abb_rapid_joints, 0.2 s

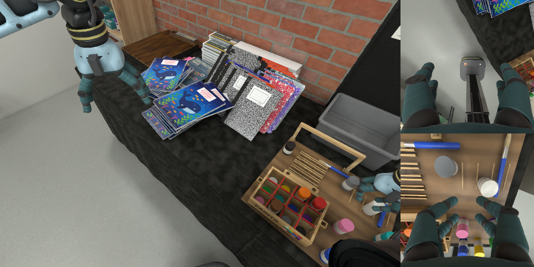R joints -42 46 44 93 -121 85 -63, 229 -604 103, 1 1 -100, -81 -59 -1, 31, tips 18 -24 131, 19 23 131, -19 23 131, -19 -24 131. L joints 110 26 -94 82 -72 97 -34, 503 96 426, 0 0 -100, 0 -100 0, 112, tips 19 66 131, 19 -66 131, -19 -66 131, -19 66 131. Torso joints 763. Base. Camera 127 -18 718, 62 -13 -78, -21 -98 0
T_ROB_R: MoveAbsJ [-41.9,45.8,43.9,92.6,-121.2,84.6,-63.0], vmax, fine, tool0;
T_ROB_R: g_MoveTo 31.0;
T_ROB_R: Set_thumb [18.5,-23.8,131.2];
T_ROB_R: Set_index [18.6,23.4,131.5];
T_ROB_R: Set_middle [-18.6,22.9,130.8];
T_ROB_R: Set_ring [-18.6,-23.6,131.0];
T_ROB_L: MoveAbsJ [110.5,26.4,-94.1,82.3,-72.5,97.4,-33.6], vmax, fine, tool0;
T_ROB_L: g_MoveTo 111.7;
T_ROB_L: Set_thumb [18.6,66.1,131.0];
T_ROB_L: Set_index [18.6,-66.1,131.0];
T_ROB_L: Set_middle [-18.6,-66.1,131.0];
T_ROB_L: Set_ring [-18.6,66.1,131.0];
Set_torso [763.2];
Set_base [0.0,0.0,0.0];

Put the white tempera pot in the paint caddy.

T_ROB_R: MoveAbsJ [-39.2,48.4,43.5,79.7,-119.6,81.0,-72.4], vmax, fine, tool0;
T_ROB_R: g_MoveTo 30.9;
T_ROB_R: Set_thumb [18.4,-23.7,131.2];
T_ROB_R: Set_index [18.6,23.3,131.5];
T_ROB_R: Set_middle [-18.6,23.8,130.9];
T_ROB_R: Set_ring [-18.6,-23.9,131.1];
T_ROB_L: MoveAbsJ [110.4,26.4,-94.2,82.3,-72.6,97.3,-33.6], vmax, fine, tool0;
Set_torso [764.3];
Set_base [0.0,-0.1,0.0];
